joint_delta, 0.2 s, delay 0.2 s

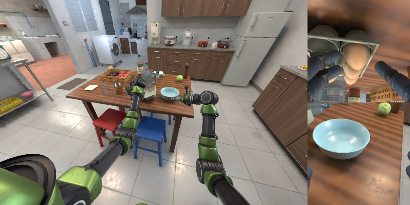R joints -7 40 98 46 -91 64, 772 -35 131, 86 26 -44, 39 -90 21, 126, tips 0 -75 146, 12 74 147, -12 74 147. L joints 3 50 77 -46 -95 -85, 805 355 60, 58 13 -81, -21 98 1, 46, tips 0 31 145, 12 -33 147, -12 -31 147. Torso joints 286. Head 13 38. Camera 119 21 554, 77 18 -61, 23 -97 0

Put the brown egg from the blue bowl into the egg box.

Rt500500500 L516516557489446449534t500519500i500485500m500483500
